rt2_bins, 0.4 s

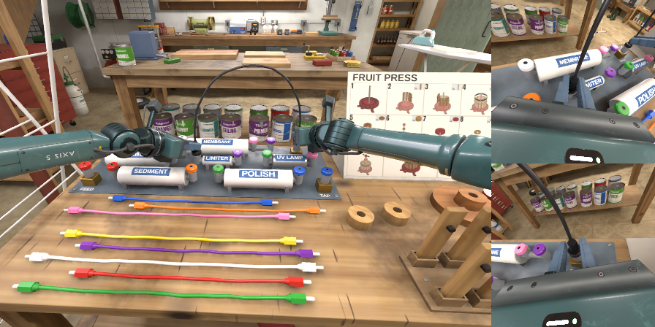R 765 -142 88, 88 23 -42, 25 -97 -1, 24. L 686 170 88, 73 -51 -45, -57 -82 1, 16. Base. Head 2 33. Camera 118 3 402, 84 3 -55, 3 -100 0

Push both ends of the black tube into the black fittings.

0 128 128 128 128 128 128 255 128 128 128 128 128 128 255 128 128 128 128 128
